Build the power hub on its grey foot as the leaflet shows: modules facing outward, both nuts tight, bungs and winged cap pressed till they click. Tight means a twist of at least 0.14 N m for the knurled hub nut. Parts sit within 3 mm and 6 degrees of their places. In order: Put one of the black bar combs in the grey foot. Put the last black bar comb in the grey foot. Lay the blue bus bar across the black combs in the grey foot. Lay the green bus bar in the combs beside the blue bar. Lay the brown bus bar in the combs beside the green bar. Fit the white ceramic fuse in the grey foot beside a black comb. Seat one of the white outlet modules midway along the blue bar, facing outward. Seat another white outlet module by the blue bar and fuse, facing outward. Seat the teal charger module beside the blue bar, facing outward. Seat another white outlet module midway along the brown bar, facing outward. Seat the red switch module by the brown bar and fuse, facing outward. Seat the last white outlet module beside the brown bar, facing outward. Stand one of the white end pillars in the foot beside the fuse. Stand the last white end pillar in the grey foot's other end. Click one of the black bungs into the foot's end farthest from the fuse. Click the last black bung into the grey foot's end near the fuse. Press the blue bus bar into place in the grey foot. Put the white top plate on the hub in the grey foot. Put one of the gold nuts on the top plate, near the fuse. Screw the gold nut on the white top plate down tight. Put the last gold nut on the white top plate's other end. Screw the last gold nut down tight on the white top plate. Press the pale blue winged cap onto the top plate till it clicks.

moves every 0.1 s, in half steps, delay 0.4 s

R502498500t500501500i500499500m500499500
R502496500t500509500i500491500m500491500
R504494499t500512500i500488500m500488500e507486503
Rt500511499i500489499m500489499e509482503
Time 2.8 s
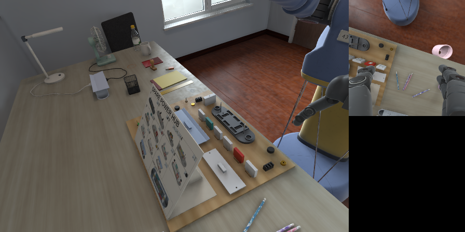C540 R588609340500600501563501422152t500408677i515590678m485590678e543514438

Rt500508499i500490499m500490499
Rt500506500i500489500m500489500
Rt500506500i500488500m500488500
Rt500506500i500488500m500488500
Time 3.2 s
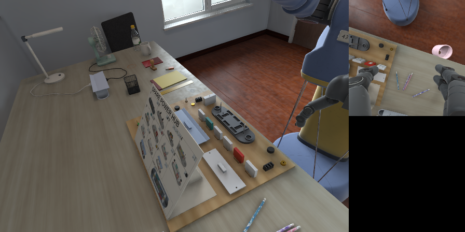C540 R588609340500600501563501422135t500420677i515578678m485578678e544512438

Rt500507500i500488500m500488500
Rt500508500i500488500m500488500
R506494501t500509500i500488500m500488500
Rt500509500i500488500m500488500
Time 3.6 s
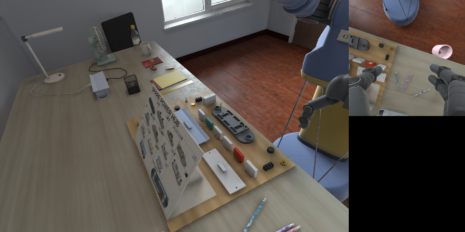C540 R588609340500600501563500422112t500429677i515563678m485563678e544512439

Rt500509500i500488500m500488500
Rt500510500i500488500m500488500
Rt500510500i500489500m500489500
Rt500511500i500495500m500495500
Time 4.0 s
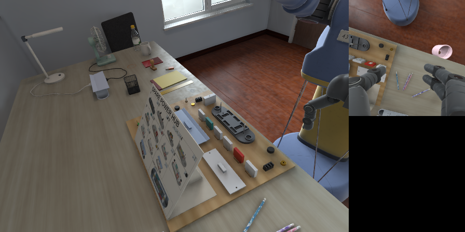C540 R588609340500600501563500422087t500439677i515549678m485549678e544511439

Rt500512500i500496500m500496500
R504496499t500512500
R504490499t500504499i500495499m500495499e500496498
R504482499t500501500i500499500m500499500e500488498
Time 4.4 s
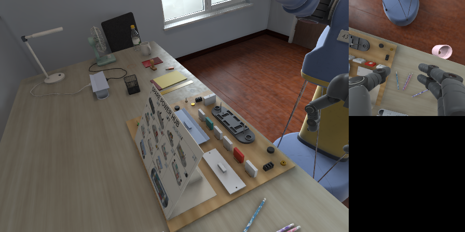C540 R588609340500600501563500422063t500451677i515536678m485536678e544511439

R502474500t500504499i500497499m500497499e498478498
R502468500t500515497i500491498m500491498e498472498
R504460499t500503500i500501500m500501500e498466498
R504454499i500504501m500504501e500462498
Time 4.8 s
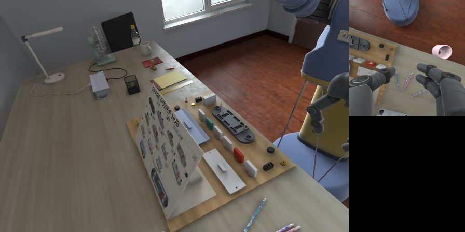C540 R588607340500600501563500422050t500460676i515533678m485533678e544510439

R504446499e500458500
R502446500e500456500
R502446500e500456500
R502454500e500460498
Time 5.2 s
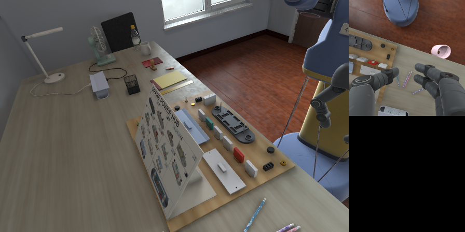C540 R588599340500600501563500422043t500466676i515532677m485532677e544502439

R504456499e500462498
R504460499e498464498
R504456499e498462498
R504454499e498460498
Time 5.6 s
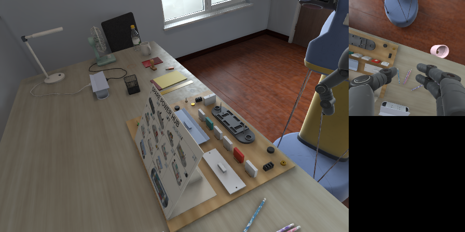C540 R588589340500600501563500422047t500464676i515534678m485534678e545492439

R504452499e500458498
R504456501e500460498
R502458502e498464498
R502458500e498464498
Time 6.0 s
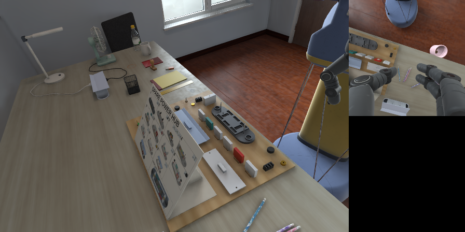C540 R588580340500600501563500422047t500464676i515534678m485534678e545484439

R504458499e498464498
R504456499e500462498
R504456499e500462498
R504458499e500464498
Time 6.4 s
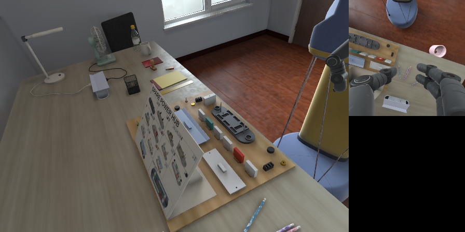C540 R588571340500600501563500422047t500464676i515534678m485534678e545475439

R504458499e498464498
R504458499e498464498
R504458499e498464498
R504458499e498464498
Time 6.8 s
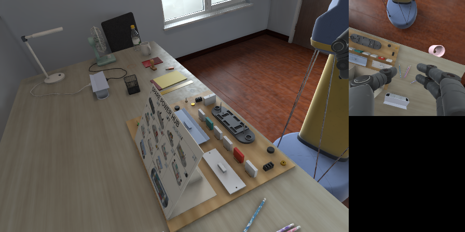C540 R588563340500600501563500422047t500464676i515534678m485534678e545466439

R504454499e498462498
R504452501e500458498
R504454501e498460498
R502454500e498460498
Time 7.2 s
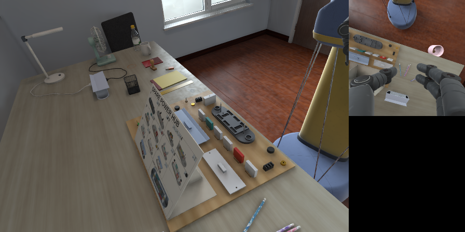C540 R588554340500600501563500422047t500464676i515534678m485534678e545458439

R502454500e500460498
R504454499e500460498
R504454499e500460498
R504454499e500460498
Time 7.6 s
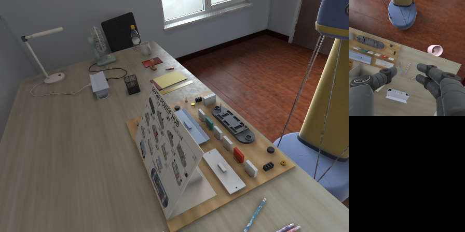C540 R588545340500600501563500422047t500464676i515534678m485534678e545449439

R504458499e498464498
R504458499e498464498
R504458499e498462498
R504458501e498462498
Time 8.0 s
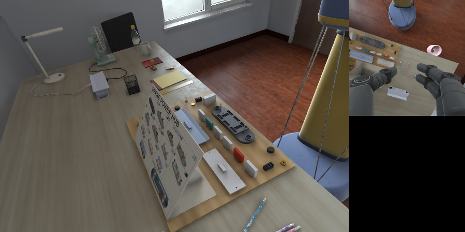C540 R588536340500600501563500422047t500464676i515534678m485534678e545439439

R504460501e497464496
R504466499e495466497
R504474499e497476496
R504482499e498486498
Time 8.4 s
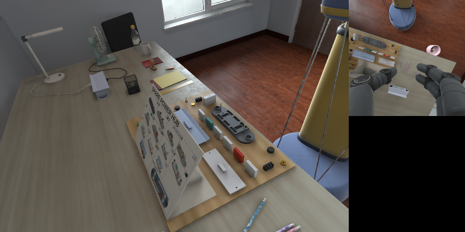C540 R588527340500600501563500422047t500464676i515534678m485534678e545431439

R504488499
hold
hold
hold
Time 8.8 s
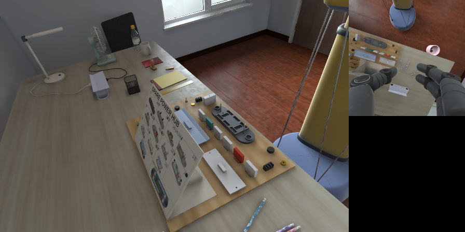C540 R588522340500600501563500422047t500464676i515534678m485534678e544425438

R493502521500504500500e493490521
R481514544500508500500t500504500i500497500m500497500e487474547
R464540569500514500500t500502500i500499500m500499500e468486566
R455566584498522500500t500505499i500496499m500496499e447522571
R450584591498528500500t500499500i500500501m500500501e433552576
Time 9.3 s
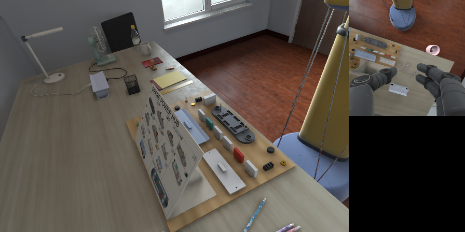C540 R588522340500600501563500422047t500464676i515534678m485534678e544424440

R448588591500532500500i500501500m500501500e431564576
R450586589500532498500e437564577
R452586589500534500500e442564580
R452584591500534500500e447564584
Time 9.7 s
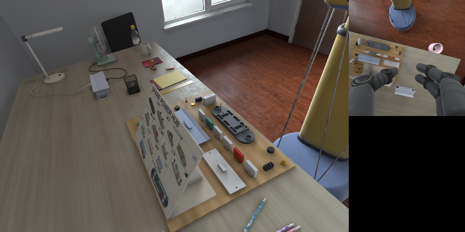C540 R580532355500600500553500415041t500468676i515531677m485531677e535426455

R452586593500532500500e451566585
R452584591500532500500e456566588
R450588593500532500500e462568589
R450584591500532502500e466566591
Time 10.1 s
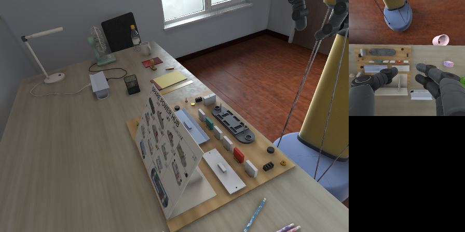C540 R568551374500600499531499405044t500466676i515533678m485533678e523438472

R450584591500532502500e471566594
R450586593500534502500e475566597
R450586591498532502500e481566598
R452586591498532502500e486564602
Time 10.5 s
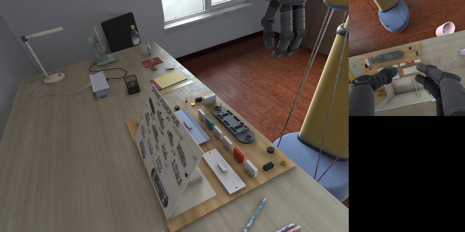C540 R557569393500600499508499400044t500466676i515533678m485533678e515451490

R450586593500532500500e492564603
R450584591500532500500e498562600
R450586593500534502500e502562599
R450586591498534502500e508558598
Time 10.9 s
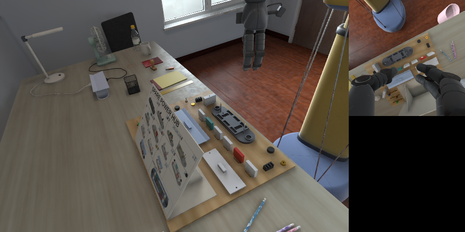C540 R546588412499600499485498401044t500466676i515533678m485533678e511465510

R450586593498532502500e512554601
R450584593498532502500
R450582591500532502500
R450584591500532502500
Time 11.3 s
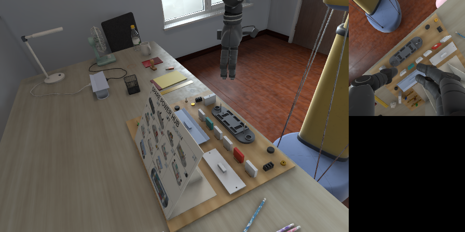C540 R536606432499600499461499408044t500466676i515533678m485533678e511477530

R450584591498532502500e525542581
R448588593499534504500e524538575
R452586589499532504500e524540563
R457592582498528502500e520540551
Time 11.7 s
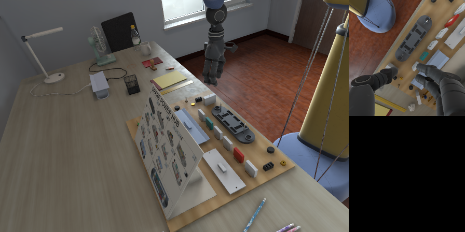C540 R525625451499600499441498419044t500466676i515533678m485533678e515487548

R463592569498522502500e515540532
R477582544500514502500e511552518
R491560518500508502500e507550507
R501534504
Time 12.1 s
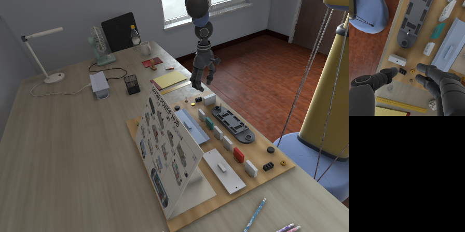C540 R514644470497600499424497435044t500466676i515533678m485533678e519495560

hold
R504496497
hold
hold
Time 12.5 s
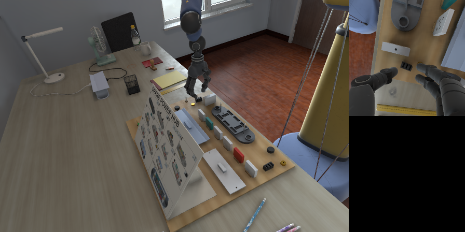C540 R509660478497600500418497443044t500466676i515533678m485533678e521504562

hold
hold
hold
hold
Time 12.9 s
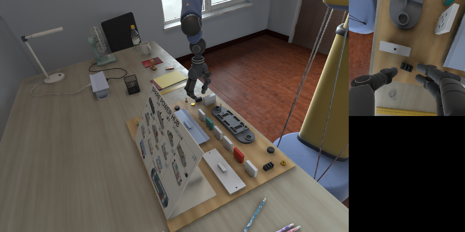C540 R509661478496600499418497443044t500466676i515533678m485533678e521504562

hold
R502496498
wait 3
R510510496498502500500
R513524494498504498500
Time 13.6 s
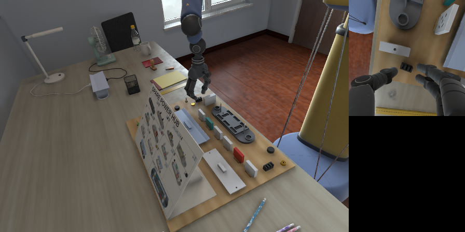C540 R509661478496600499418497443044t500466676i515533678m485533678e521504562

R512532496
R506528497
R504516499
hold
hold
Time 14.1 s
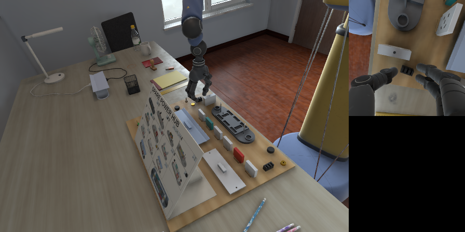C540 R511665477497600499417497444044t500466676i515533678m485533678e520506560

R502496500
hold
hold
hold
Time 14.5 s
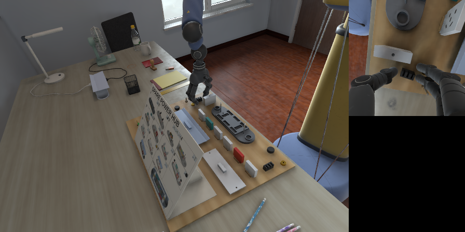C540 R511667477497600498417497444044t500466676i515533678m485533678e520508559

Rt500508500i500492500m500492500
Rt500501500i500500501m500500501
Rt500504499i500497499m500497499
Rt500504500i500495500m500495500
Rt500504501i500495500m500495500
Rt500503501
